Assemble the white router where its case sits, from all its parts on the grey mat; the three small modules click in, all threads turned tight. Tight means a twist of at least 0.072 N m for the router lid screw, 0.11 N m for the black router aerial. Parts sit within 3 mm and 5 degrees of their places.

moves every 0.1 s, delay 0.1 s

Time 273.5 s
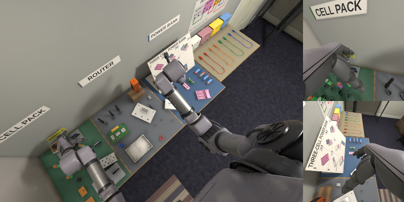C569 R524673352458588522588533534096t515488623i526605624m505606625r484606622l460602603e562649267 L395703274505588548597507477096t515512623i526395624m505394625r484394622l460398603e477649193

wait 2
Rr501490501l500498501
Rr504458494l505476507
Rr505437467l511447495
Rr503450447l512441467
Rr501479455l507463454
Rl501491467
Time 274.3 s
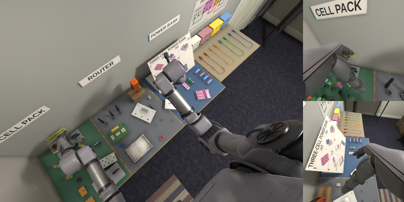C569 R524673352458588522588533534096t515488623i526605624m505606625r489542589l472547596e562649267 L395703274505588548597507477096t515512623i526395624m505394625r484394622l460398603e477649193

Rr500501493l499502485
Rl500501494
R500502501500498499500t500503501i500497501m500496500 L500501492499500501500
R501504502500496498500t500507501i499493501m500493500 L499504479498499502500
R501508502500493497500t500510501i499490501m500490500l500500499 L502506464497499502500
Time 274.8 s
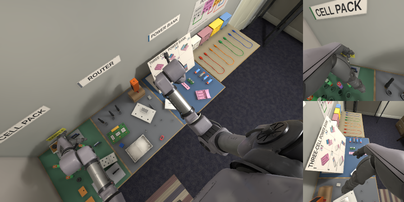C569 R524673353459588522588533535096t515488623i526605625m505605625r489540566l473538560e562649267 L395703274505588548597507477096t515512623i526395624m505394625r484394622l460398603e477649193

R502511503500491496500t500511500i499490500m500490500 L506507453496499502500
R502513504500489495500t500510500i499491500m500489500 L511506448496499503500
R502514504500488494500t500510500i499490500m500489500 L515504449496499503500
R502514504500488494500t500510500i499490500m500489500 L518501452497500502500
R503513504500488494500t500511500i499490500m500489500 L519498455497500501500
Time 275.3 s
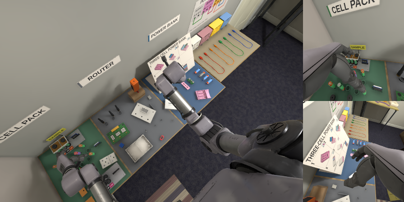C569 R525679354462591515583526549069t515504624i524588626m505589625r489540566l473538559e564649267 L398705251500591542597510478096t515512623i526395624m505394625r484394622l460398603e485651175

R504513504500488494500t500511500i499490500m500489500 L521496456497501501500
R504514504500488494500t500510500i499490500m500489500 L522494458497501501500
R504514503500488494500t500510500i499489500m500490500 L522491460497501502500
R504513503500488494500t500509500i499494500m500495500 L522489462497501502500
R505513502500488494500t500503500i500496500m500496500 L523487464498502501500
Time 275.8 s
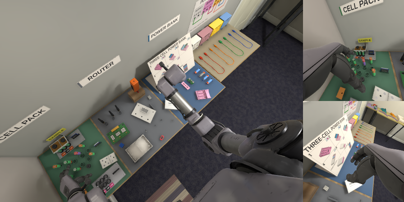C569 R527686356470595507573518566036t515521624i523572626m505571625r489540566l473538559e566649266 L409703228497593537596512477096t515512623i526395624m505394625r484394622l460398603e496647154

R504513503500488494500t500503500 L523484466498502500500
R505514502500489494500t500505499i500496499m500496499r500500499 L523482467498502500500
R505514503500489494500t500501500i500499500m500499500 L523481469498502500500
R506514502500488493500m500501500 L523479470498503501500
R506513501500488494500i500501500 L522477472498503501500
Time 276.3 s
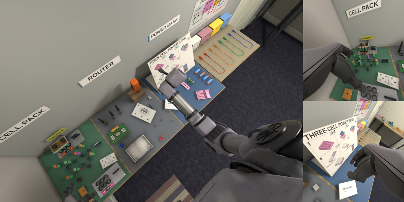C569 R530693357480598502559511580024t515528624i522566625m505566625r489540566l473538559e568649266 L421694210498594533596512473096t515512623i526395624m505394625r484394622l460398603e507637136

R506513501500488494500m500501500r500500501 L523475475498503500500
R507514501500488493500 L523473476498503499500
R507514501500488493500 L522472478499503499500
R506513501499488494500 L521471480499503499500
R506512501499490494500 L519473484499503499500
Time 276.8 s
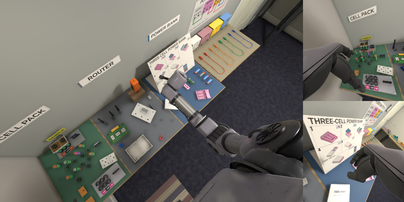C569 R533701357492600498541505591026t515526624i522567625m505568625r489540566l473538559e570649265 L433681197499595530594511468096t515512623i526395624m505394625r484394622l460398603e515621120

R505509501500492495500 L514478489
R503506500500495497500 L508486493500502500500
R502502500 L504495497
hold
hold
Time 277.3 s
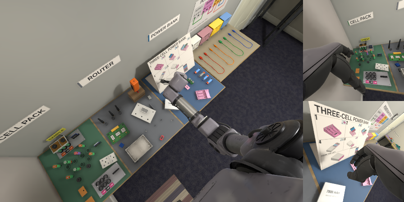C569 R536705358499600496530504595026t515526624i522567625m505568625r489540566l473538559e571649266 L440672192501596529593511464096t515512623i526395624m505394625r484394622l460398603e518610113

hold
B499500503
B496500510
B492500520
B487501531
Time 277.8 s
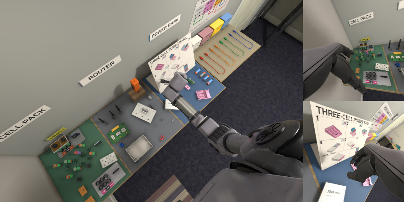C569 R535705358499600497530504595026t515526624i522567625m505568625r489540566l473538559e571649265 L440672191500596530593511464096t515512623i526395624m505394625r484394622l460398603e519610112

B483501542
B480500551
B476500560
B473500567
B470500574
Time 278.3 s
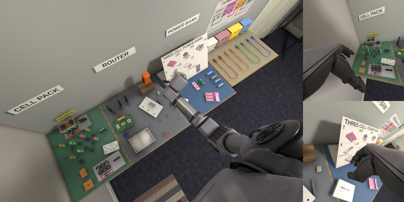C569 R533706359499600497530504595026t515526624i522567625m505568625r489540566l473538559e569650267 L438673193500595530593511465096t515512623i526395624m505394625r484394622l460398603e517611113

B469499577
B468499581
B467499583
B466499585
B466499585
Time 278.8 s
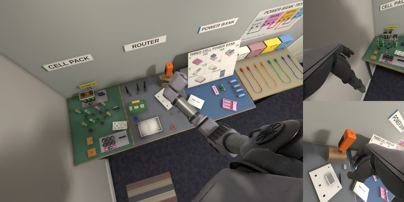C569 R534707354499600496529504596026t515526624i522567625m505568625r489540566l473538559e570652263 L439674187500595530593511465096t515512623i526395624m505394625r484394622l460398603e519613109

B466500584
B468500579
B470500575
B473499569
B475500563
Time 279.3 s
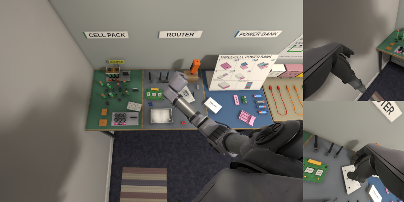C570 R536708356500600496530504595026t515526624i522567625m505568625r489540566l473538559e572652264 L442675189500595530593511465096t515512623i526395624m505394625r484394622l460398603e521613110

B478500556
B481500547
B485500537
B490501526
B494501516
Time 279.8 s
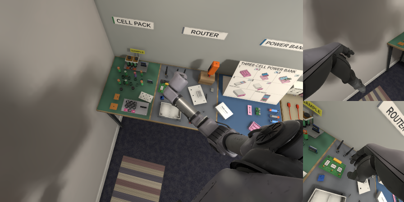C569 R536705360499600496531504595026t515526624i522567625m505568625r489540566l473538559e570649268 L439672195501595530593511464096t515512623i526395624m505394625r484394622l460398603e517610116

hold
hold
hold
hold
hold
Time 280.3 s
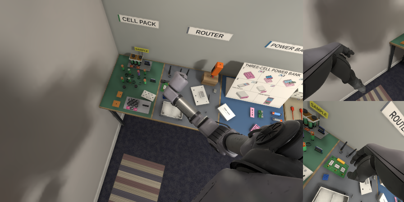C568 R536704362499600497531504595026t515526624i522567625m505568625r489540566l473538559e570649269 L438671196501595530593511464096t515512623i526395624m505394625r484394622l460398603e517610117

R500501500 L500501500
R500505500e500505500 L500505500e500505500
R500513500e500513500 L500513500e500513500
R500521500e500520500 L500521500e500520500
R500526500e499522500 L500526500e500523501
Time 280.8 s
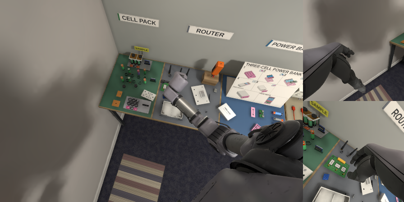C569 R538708356499600497532504595026t515526624i522567625m505568625r489540566l473538559e571651263 L438675192501596530592511462096t515512623i526395624m505394625r484394622l460398603e515612111

R500525500e499522500 L500525500e501523501
R500523500e499522500 L500524500e501522501
R500521500e500521500 L500522500e500521500
R500521500e500521500 L500521500e500521500
R500521500e500521500 L500520500e500520499
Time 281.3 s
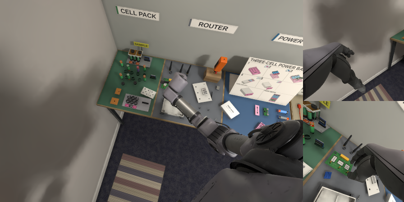C569 R538711358499600496532504595026t515526624i522567625m505568625r489540566l473538559e572652265 L439678193501595530592511463096t515512623i526395624m505394625r484394622l460398603e517614114

R500520500e500521500 L500520500e500520499
R500520500e500521500 L500521500e500521500
R500518500e501521500 L500518500e500520499
R500513500e502520500 L500513500e500517498
R500506500e501512500
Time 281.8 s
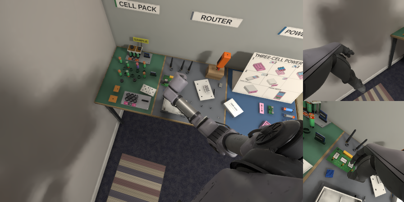C569 R538713359499600497531504595026t515526624i522567625m505568625r489540566l473538559e572655266 L440680194501596530592511463096t515512623i526395624m505394625r484394622l460398603e518617114

L500501500
L500500500
hold
hold
R500499507t500502500i500499500
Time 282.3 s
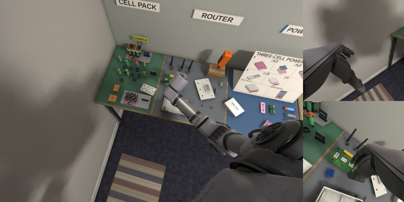C569 R540705360499600497532504595026t515526624i522567625m505568625r489540566l473538559e574650267 L441673196501596530592510463096t515512623i526395624m505394625r484394622l460398603e519611115

R501499516t500501500i500499500m500499500
R502502528i500499500
R502506536i500501500
R502510540i500501500
R501511537
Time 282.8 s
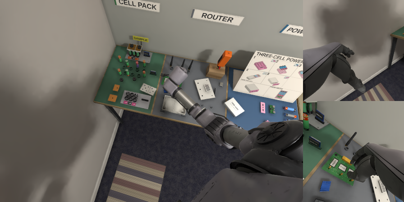C569 R541707372499600496532504595025t515527624i522567625m505567625r489540566l473538559e572648276 L441673196501596530592511463096t515512623i526395624m505394625r484394622l460398603e519611115

R501512528
R501511518
R501507508
hold
hold
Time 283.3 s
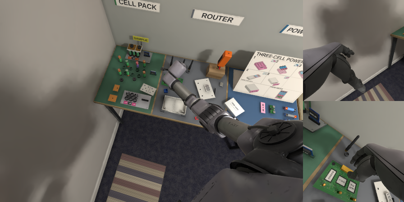C569 R542712383499600496532504595025t515527624i522567625m505567625r489540566l473538559e565644287 L441673196501596530592511463096t515512623i526395624m505394625r484394622l460398603e519611115

R500500500
R500502500
R502508500
R503514499
R503517499501499501500
R501517500
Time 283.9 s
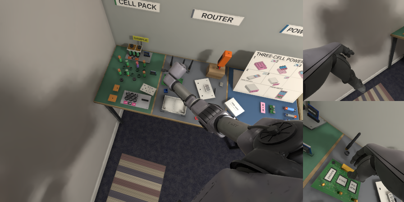C569 R542716383499600496532504595025t515527624i522567625m505567625r489540566l473538559e564644287 L441673196501596530592511463096t515512623i526395624m505394625r484394622l460398603e519611115

R501515500
R499511500
hold
hold
hold
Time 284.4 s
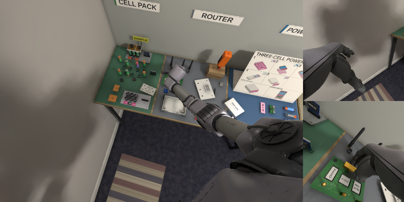C569 R542721383498600497531503595025t514527624i522567625m505567625r489540566l473538559e562644288 L441673196501596530592511463096t515512623i526395624m505394625r484394622l460398603e519611115

Rt501504500i500496500m500497500
Rt501505500i500495500m500495500
Ri500495500m500495500
R501503499t501506500i500495500m500495500
Rt501506500i500495500m500495500
Rt501507500i500495500m500499500
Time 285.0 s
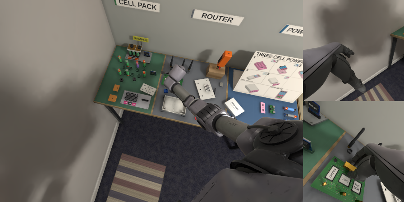C569 R542720383498600497531503595018t514528625i522561626m505561626r489540566l473538559e562644288 L441673196501596530592511463096t515512623i526395624m505394625r484394622l460398603e519611115

Rt501509499i500500499m500501500
Rt501511497i500495498m500496498r500500499
Rt503522492i499489496m500489495r500500497l500500498
Rt504531487i499483494m500484493
Rt505533485i499482493m500483492r500500497l500500497
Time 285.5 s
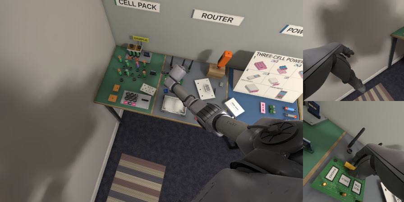C569 R542720383498600497531503595011t514533624i521559625m505559625r489540564l473538558e562644288 L441673196501596530592511463096t515512623i526395624m505394625r484394622l460398603e519611115

Rt505534484i498482492r500500497
Rt505533485i499482493r500500497l500500498
Rt504531486i499483493m500485492r500500497l500500498
Rt504530487i499484494m500486493r500500497l500500498
R501498497500498499500t504527489i499485494m500487494l500501498
R501489495500495499500t503525490i499486495m500488494r500501497l500501498
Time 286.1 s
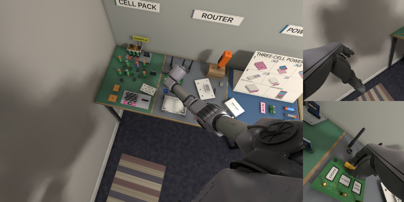C569 R542721383498600497531503595010t514534624i521558625m505559625r489540559l473538555e562644288 L441673196501596530592511463096t515512623i526395624m505394625r484394622l460398603e519611115

R500484491500487500500t503524491l500501498
R500485486500477500500t503523491i499487495m500489495l500501498
R500491481500470500500t503522492r500501499
R499494479500467500500i499488495r500502499l500501499
R498496479500467500500t503522492m500490495
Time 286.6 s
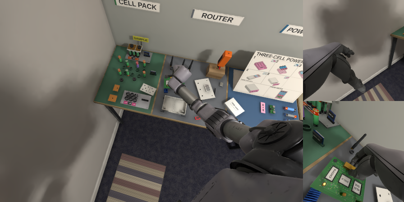C569 R542715377500600497502503600011t514533624i521558625m505558625r488542556l472539551e574646281 L441673196501596530592510463096t515512623i526395624m505394625r484394622l460398603e519611115

R499497479500467500500
R499498479499467500500t503523491i499488495m500489495
R499499478499466500500t503525490i499487495m500488495
R498499479500466501500t503526490i499486495
R499500478500466501500t504527489m500487494
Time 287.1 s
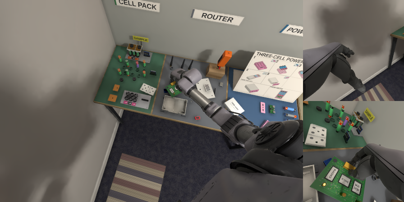C569 R542714366502600498447503584011t514533624i521558625m505558625r488543555l472540551e588645277 L441673196501596530592510463096t515512623i526395624m505394625r484394622l460398603e519611115

R499500478499466500500
R499500478499466500500t504526490m500488494
R498499479499467501500
R499499478499466501500t503524491i499487495
R499499479499467500500
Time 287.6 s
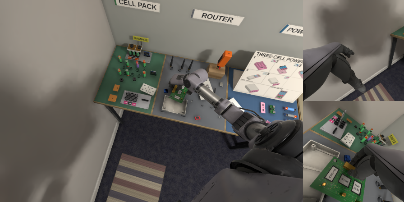C569 R541714355503600499408503540010t514533624i521558625m505558625r488543555l472540551e598641279 L441673196501596530592510463096t515512623i526395624m505394625r484394622l460398603e519611115

R499500479499467500500t503523491m500489495
R499500479499467500500
R499499479499467500500
R498499478499467500500
R498500478500467500500
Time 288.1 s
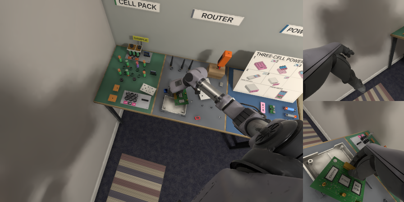C569 R540714344503600501402503483011t514533624i521558625m505558625r488543555l472540551e597639283 L441673196501596530592511463096t515512623i526395624m505394625r484394622l460398603e519611115

R499501478500467500500
R499500478499466499500
R499500479499466499500
R498500479499466499500
R499501478500467499500
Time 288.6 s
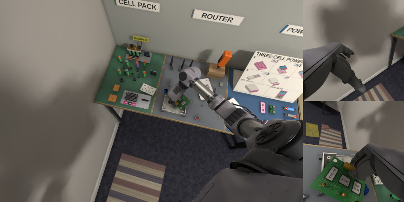C569 R539714333502600503428503431011t514533624i521558625m505558625r488543555l472540551e589642283 L441673196501596530592511463096t515512623i526395624m505394625r484394622l460398603e519611115

R499501478500468499500
R499503481500472499500
R498506485499478499500
R499506489499487499500
R500503495500494500500
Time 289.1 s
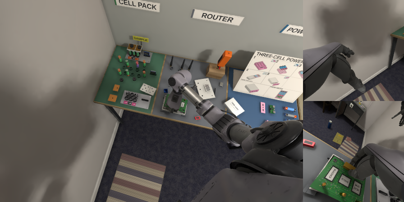C569 R539715323500600504471504404011t514533624i521558625m505558625r488543555l472540551e578647278 L441673196501596530592511463096t515512623i526395624m505394625r484394622l460398603e519611115

R501501499
hold
hold
R499499500499500499500
R498499499499500497500
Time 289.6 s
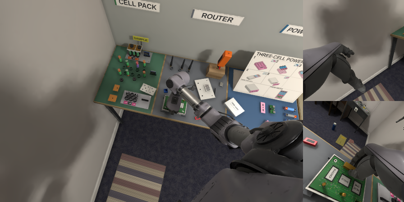C569 R539716321500600504477504403011t514533624i521558625m505558625r488543555l472540551e577647277 L441673196501596530592511463096t515512623i526395624m505394625r484394622l460398603e519611115

R497500500499499497500
R498503500
R500504500
R501505500
R501500500
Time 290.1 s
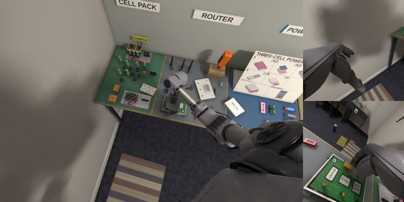C569 R538717321503600502478503403011t514533624i521558625m505558625r488543555l472540551e574648277 L441673196501596530592511463096t515512623i526395624m505394625r484394622l460398603e519611115

hold
hold
hold
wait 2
Rt503525491i499485494m500488494
R501499499
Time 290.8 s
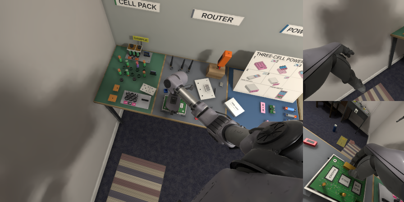C569 R538717321503600502478503403011t514533624i521558625m505558625r488543555l472540551e574648277 L441673196501596530592511463096t515512623i526395624m505394625r484394622l460398603e519611115

R501499499501500501500
R501502499i499486494
R500505500
R499506501
R499506501
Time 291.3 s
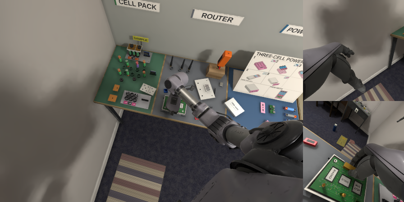C569 R539717321502600503478504403010t514532625i521557625m505558625r488543555l472540551e575648276 L441673196501596530592510463096t515512623i526395624m505394625r484394622l460398603e519611115

R500505500
R500505499
R501501500i499493497m500492496
hold
R501501499
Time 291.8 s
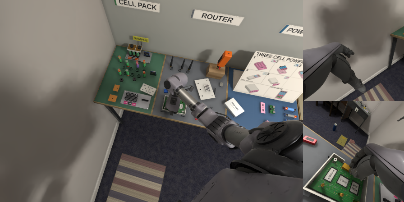C569 R538719321502600503477504403002t514538623i521553623m505556624r488543555l472540551e574648277 L441673196501596530592511463096t515512623i526395624m505394625r484394622l460398603e519611115

hold
hold
hold
R500500500t503518492
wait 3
R500500500
hold
hold
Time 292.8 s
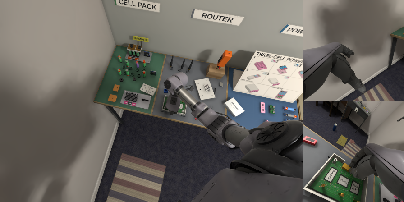C569 R538718321502600503477504403001t515539623i521554624m505556624r488543555l472540551e574648277 L441673196501596530592511463096t515512623i526395624m505394625r484394622l460398603e519611115

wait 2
Rt502515494i500495498m500493497r500499501l500500501
Rt501504498i500502500m500500499r500498505l500499504
Rt501493501i501509502m500507501r500498506l501498507
Rt500490502i501511502m500508501r500497507l500499505
Rt500489502i501511502m500508501r500499506l500499504
Rt500495500i500505500m500503500
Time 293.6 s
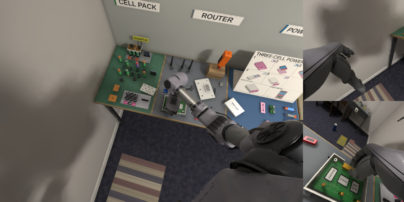C569 R538718321502600503477504403016t515532624i522563625m505563625r489540563l473538557e574648277 L441673196501596530592511463096t515512623i526395624m505394625r484394622l460398603e519611115

Rt500498500i500501500m500501500l500499502
Rr500500501
R500495500
R500488499
R501483500
R501482500
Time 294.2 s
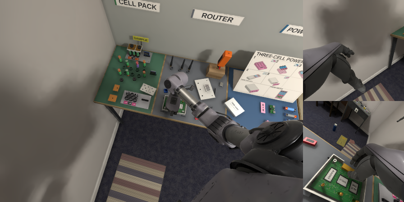C569 R538716321502600503478504403022t515528624i522565626m505565625r489540566l473537560e575648276 L441673196501596530592511463096t515512623i526395624m505394625r484394622l460398603e519611115

R500486501
hold
hold
hold
Rt500499500i500502500m500499500
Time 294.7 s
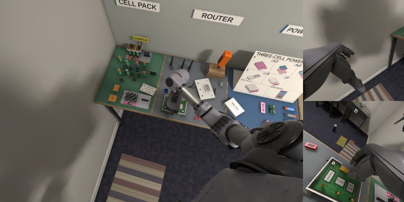C569 R538711321502600503477504403022t515528624i522565626m505565625r489540566l473537560e577647277 L441673196501596530592511463096t515512623i526395624m505394625r484394622l460398603e519611115

Rt500490502i501513502m500491494
Rt500475502i503527502m500481476
Rt500466499i503531499m500479462
Rt500470497i502525497m500490460
hold
Rm500501489
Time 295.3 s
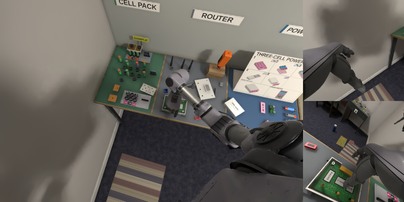C569 R538711321502600503478504403061t515495625i525599626m505542586r489540566l473537560e577647277 L441673196501596530592511463096t515512623i526395624m505394625r484394622l460398603e519611115

hold
Ri500498501
R503498499499504500500t500503501i499494501
R507496498499511501500t500507502i499490501
R511496497500519501500t500510501i499490500
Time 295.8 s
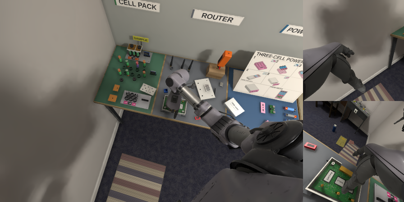C569 R538711321502600503476503403069t515488623i525601626m505543575r489540566l473537560e578647277 L441673196501596530592511463096t515512623i526395624m505394625r484394622l460398603e519611115

R513498496500526501500t500511501
R514500495500531502500t500510500i499494499
R515501495500533502500t500510500i499493500
R515501495501534502500t500509500i499491500
R514501495501534502500t500510500i499490500
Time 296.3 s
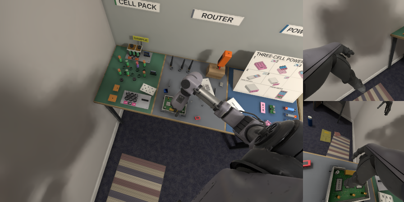C569 R545710319502600502436503423046t515504625i524587626m505543575r489540566l473537560e600641275 L441673196501595530592510463096t515512623i526395624m505394625r484394622l460398603e519611115

R514501495501533502500t500509500i499489500
R514502495501534502500t500508500i499489500
R514502495502534502500t500507500i500494500
R514502495502534502500t500507500i500495500
R514502495502533501500t500501500
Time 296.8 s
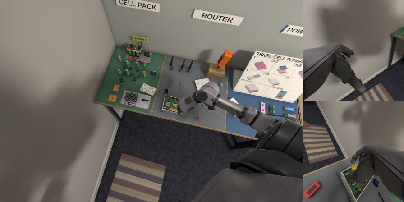C569 R552711316501600503404502473025t515518625i523572626m505543575r489540566l473537560e621628268 L441673196501595530592510463096t515512623i526395624m505394625r484394622l460398603e519611115

R514502495503534501500t501508498i499487497m500500498r500500499l500500499
R514502495503533501500t500502500i500498500m500500499r500501500l500501500
R514502494503534500500t500502500i500501500r500500501
R514502495503534500500t500510498i499493498m500500499r500500499l500500499
R513502495503534500500t499502500i500502500m500500501r500499500l500499500
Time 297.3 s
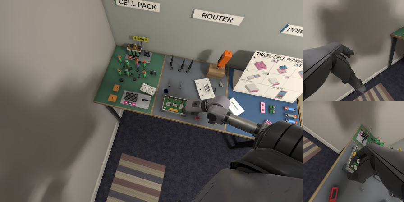C569 R559711314502600505405501531016t515523625i522566625m505543574r489540566l473538560e629624253 L441673196501596530592510463096t515512623i526395624m505394625r484394622l460398603e519611115

R514503495502533499500
R513503495502533499500t500496501r500500501l500500501
R514503495502533498500
R514503495503533498500
R513503496503534498500
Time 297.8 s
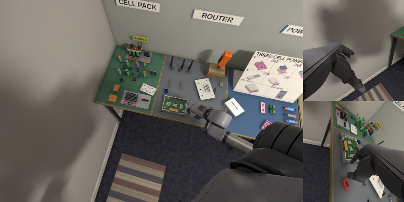C569 R566712311506600505439500579015t515526624i522567625m505543574r489540566l473537560e623627234 L441673196501596530592511463096t515512623i526395624m505394625r484394622l460398603e519611115

R513503495502534498500
R513503496501534498500
R513503497501533498500
R512504497501528498500
R510506497501521498500
